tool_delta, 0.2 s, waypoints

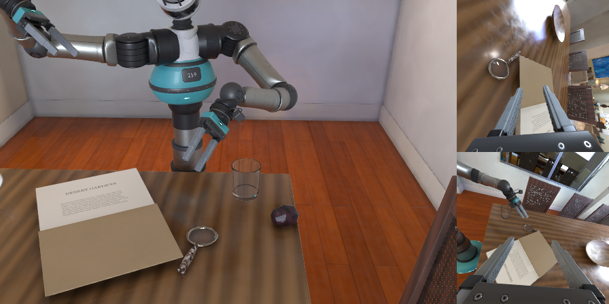R -420 298 1118, 72 60 -35, -22 -29 -93, 80. L -94 570 1025, -45 58 -68, -54 -78 -30, 43. Camera 1611, 0 47 88, 100 0 0

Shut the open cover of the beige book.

R500500500500500500500 L490479557500502482500
